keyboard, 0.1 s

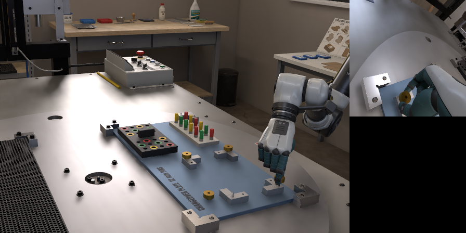R 272 482 958, 1 100 0, -40 0 -92, 9, tips 15 30 124, 16 64 125, 7 45 63, -10 42 56, -22 42 51. Base. Camera 533, 1 33 94, 100 -4 0

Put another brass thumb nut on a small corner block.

> f2 x9
